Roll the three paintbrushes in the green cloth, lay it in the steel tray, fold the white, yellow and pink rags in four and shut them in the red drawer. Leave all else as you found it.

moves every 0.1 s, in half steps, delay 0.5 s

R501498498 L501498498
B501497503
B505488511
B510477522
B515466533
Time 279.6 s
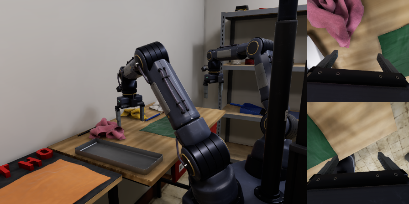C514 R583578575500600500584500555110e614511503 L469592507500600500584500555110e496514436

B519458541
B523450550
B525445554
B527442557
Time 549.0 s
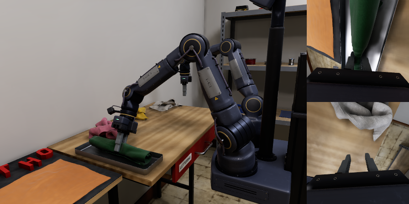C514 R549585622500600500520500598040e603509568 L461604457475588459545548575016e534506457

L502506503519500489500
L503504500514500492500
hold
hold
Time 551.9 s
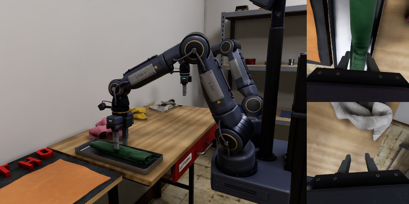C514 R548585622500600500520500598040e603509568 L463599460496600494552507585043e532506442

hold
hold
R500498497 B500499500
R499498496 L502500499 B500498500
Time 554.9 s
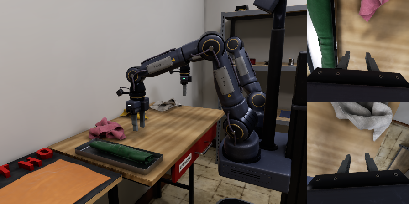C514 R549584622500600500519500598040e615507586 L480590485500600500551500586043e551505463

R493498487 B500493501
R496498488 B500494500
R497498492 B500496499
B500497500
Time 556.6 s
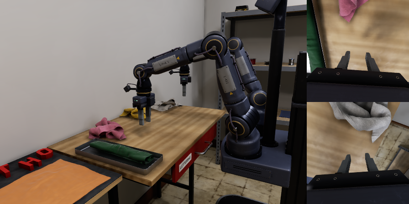C514 R548587625501600499515500599040e616508593 L487587502500600500557500582043e556504473

R498518528501492502500 L520488575500516500500
R500518527501492502496 L518490576501516502500
R500516527500490500500 L517492574501514502500
R498516524500490500500 L516494573500514500497
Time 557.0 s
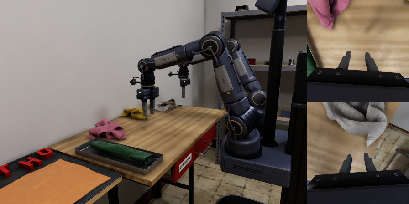C514 R547590631500600500510500600034e614509595 L491584517500600499565501576040e555504477

R499510516 L517498574500514500500
R501502504 L518500573500514500500
L517502571502514499500
L516504573502514499500
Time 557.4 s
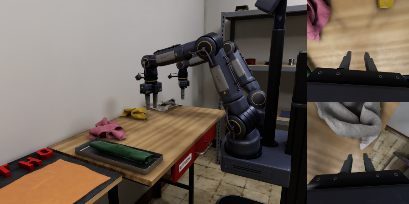C514 R547595637500600500503500600030e611512599 L494581534500600500573500568036e554506485

L513504572500512500500
L513506572501512502497
L514508571501514502497
L514508571500514500500
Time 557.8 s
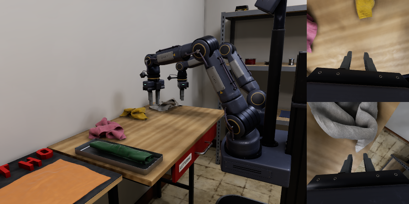C514 R546597641500600500498500600030e610514601 L498581550500600499580500560033e552508495

L514512574500514500500
L513514572500514500500
L513514569503512500500
L512516568503512500500
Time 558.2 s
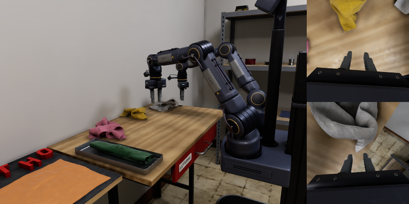C514 R546597641500600500498500600030e610514601 L501582566500600500586500552033e549513506

L510520569501514502500
L510522569500514500500
L512524571500512500497
L509524563500512500497
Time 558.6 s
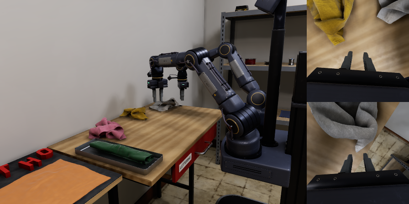C514 R547597641500600500498500600030e610514601 L503584582500600499591500542030e548520518

L507516537501508502497
L503504510
L500494497503500500497
L500498497
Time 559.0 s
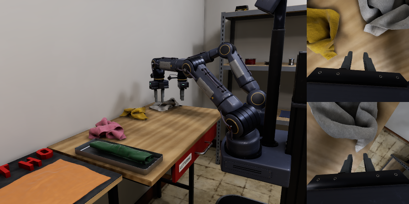C514 R547597641500600500498500600030e610514601 L506589598500600500594500533030e547532531

hold
hold
hold
hold
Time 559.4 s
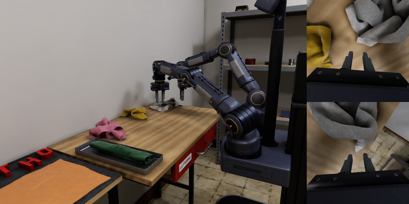C514 R547597641500600500498500600030e610514601 L507592607500600500596501527027e547543540

hold
L501498494
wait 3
R499510498 L495518511503502500500
R495522496 L490538524506504501500
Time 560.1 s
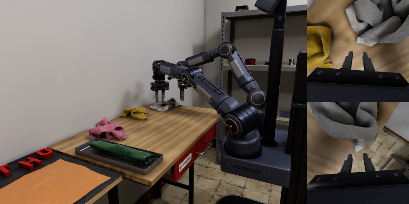C514 R547597641500600500498500600030e610514601 L507592607500600500596500527027e547543540

R495528496 L488546528507504503500
R496524498 L491538521508504501500
R498522497 L495532514508504501500
R498520497 L496530508507504503500
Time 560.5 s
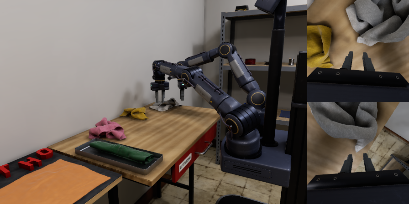C514 R547597641500600500498500600030e610514601 L507592607500600500596500527027e547542539

R500520497 L498524504
R500520497 L500522500503502500500
R500516497 L500518497
R500512497 L502510496
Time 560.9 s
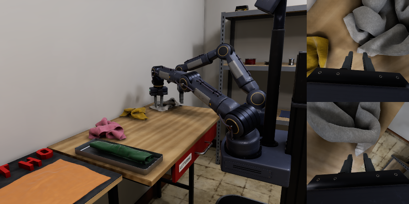C514 R545603641500600500498500600030e608515602 L504602613499600506597500524027e545549542

L502506496
hold
hold
R502502499500500500493 L500502497500500500493
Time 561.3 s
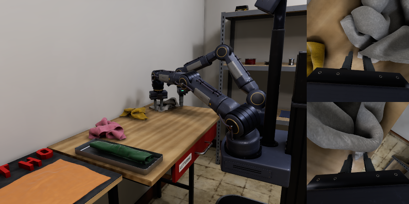C514 R545608641500600500498500600030e606517602 L504608614498600508598500522027e545549541

hold
hold
hold
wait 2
R502502496500500500497
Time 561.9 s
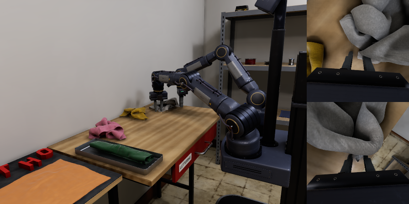C514 R545609641500600500498500600030e606517603 L504609614498600509597500522027e544548541

hold
hold
hold
R500502497499500498493 L500502497500500500494
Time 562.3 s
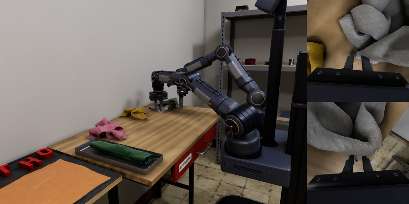C514 R545609641499600500498500600023e606517603 L504609614499600509598500522020e544548541

hold
hold
hold
hold
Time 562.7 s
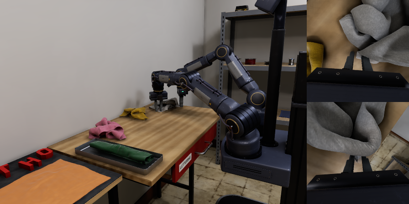C514 R545609641499600500498500600020e606517603 L504609614499600509598499522020e544548541

hold
R502502496500500500495 L500502497500500503495
hold
R500502497500500500495 L500502497500500500497
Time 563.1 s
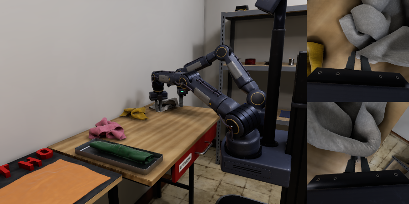C514 R545609641500600500498500600014e606517603 L504609614499600509598499522014e544548541

R502502499
R502502499499500498497 L500504497500500500497
hold
hold
R502502499502500499497
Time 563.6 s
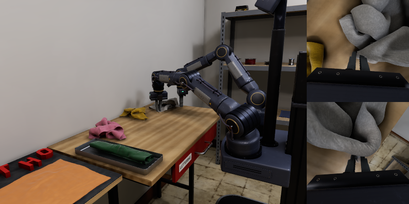C514 R545609641499600500498500600014e606517603 L504608614498600509598500522010e545548541

L502504496498500501497
hold
R502502499500500500504
L500504497499500498504
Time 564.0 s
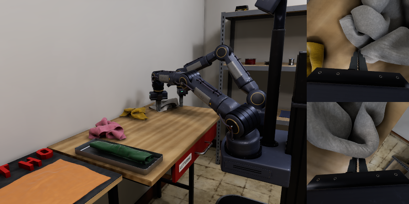C514 R545609641500600500498500600003e606517603 L504608614498600509598500522002e545548541

hold
hold
hold
hold
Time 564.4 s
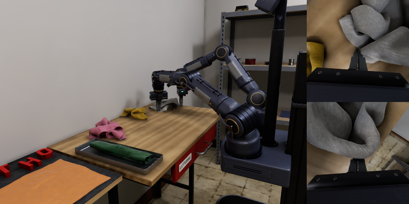C514 R545609641500600500498500600002e605517603 L504608614497600509598501522002e545547541

hold
R502476496500490500500 L505480486497506500500
R504452495500482500500 L509454479497512500500
R504438492500478500500 L514440472497514500500
R506440491500476500500 L515442467494514499500
R506446488500474500500 L517448463494516499500
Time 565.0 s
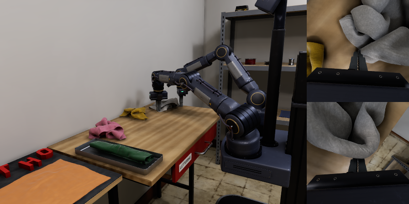C514 R545609641500600500498500600002e606517603 L504608614498600509598500522002e545548541

R508450484500472500500 L521448458496520501500
R514450478500470500500 L526448447497524500500
R520450473500470500500 L528450440497524500500
R522452469500468500500 L530452439496524501500
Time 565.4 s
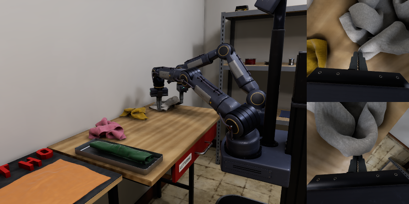C514 R546601640500600500487500599002e609515602 L506601611499600507599500515002e545542538

R521454468500470500500 L531454441496522501500
R521456468500470500500 L532456442496522498500e522452452
R524456468502470499500 L532456442496524498500e522458452
R523458471502472499500 L533456447497522500500
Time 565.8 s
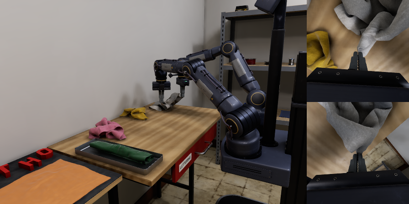C514 R547590637500600500467500594002e614511600 L510590602500600504600500501002e548531531

R520458470500474500500 L532458449498520501500
R523458471500476500500 L534458451500520500500
R526456471500476500500 L535456453500522500500
R525458470499474498500 L533458454500522500500
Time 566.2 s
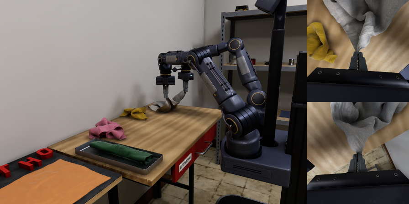C514 R552580631499600500446500584002e622507597 L516580589500600501599500483002e552518518

R523460471499474498500 L536460457499520498500
R525460470500474500500 L536460457499520498500
R524464472500478500500 L533464461500518500500
R516478481500486500500 L523478474500512500500
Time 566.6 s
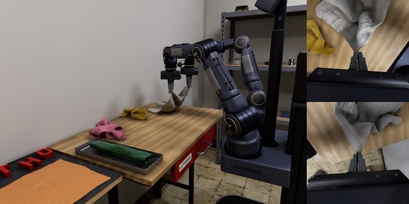C514 R557571625500600500430499572002e629505595 L523571578500600500595500468002e556510507

R505492494
L500500500
hold
hold
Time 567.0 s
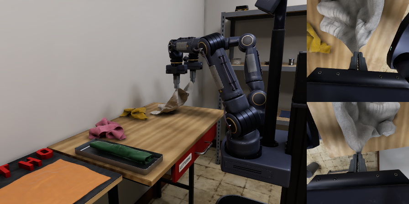C514 R562562619500600500418500557002e636503593 L531562569500600500588500453002e560505496

hold
R500496497 L500494497
R500486497e498486497 L500486497e500486500
R500472497e498470497 L502472499e501470502
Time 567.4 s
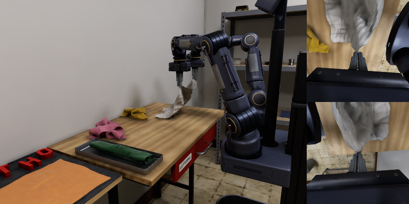C514 R564559617500600500414500552002e638503592 L533559566500600500586500448002e561504493

R502458499e497460500 L502458499e500460503
R502450499e498458501 L502450499e500460503
R502448499e498460501 L502448499e498460501
R500452497e498458501 L502452499e498460501
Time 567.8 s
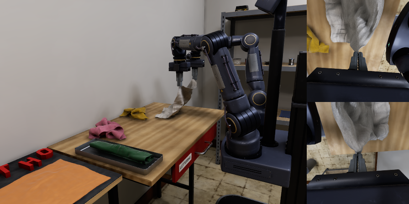C514 R564559616500600500415500552002e638503592 L534559566500600500586500449002e561504493

R500456497e497458500 L500458497e500458500
R502460499e497458500 L500460497e500458500
R502456499e498458501 L500456497e500458500
R500458497e498460501 L502458499e500458500
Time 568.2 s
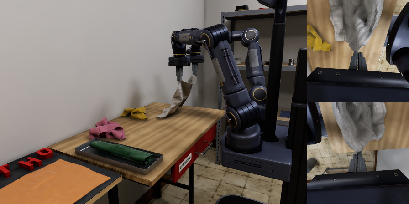C514 R564551616500600500414500552002e638495592 L533551566500600500586500449002e561496493

R500456497e498458501 L502458499e500458500
R502458499e498458501 L502458499e498458501
R502460499e500458500 L500460497e500460500
R500466497e500460500 L500466497e500460500
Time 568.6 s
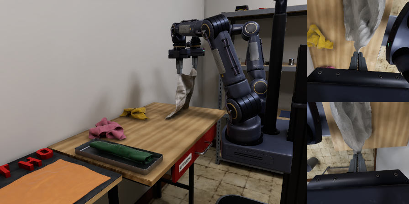C514 R564541617500600500414500552002e638486592 L533541566500600500586500449002e561487493

R502476496e500466500 L503476498e500466500
hold
R502496499
hold
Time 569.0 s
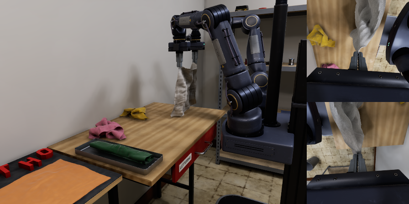C514 R564532617500600500415500552002e638477592 L533532566500600500586500449002e561478493

hold
hold
hold
L500498497
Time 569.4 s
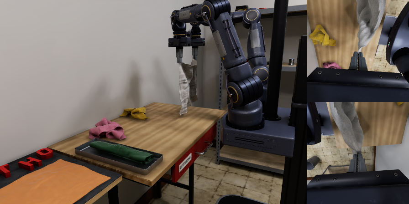C514 R564527616500600500414500552002e638470592 L534527566500600500586500449002e561471493

hold
hold
hold
hold
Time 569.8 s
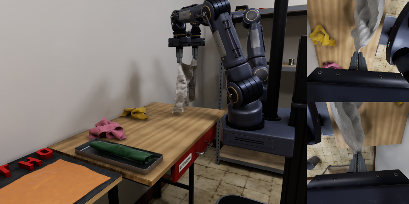C514 R564527617500600500415500552002e638470592 L534527566500600500586500449002e561471493

hold
hold
hold
hold
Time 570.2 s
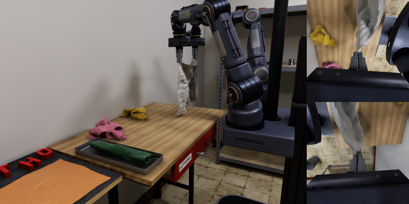C514 R564527617500600500414500552002e638470592 L533527566500600500586500449002e561471493

hold
hold
hold
hold
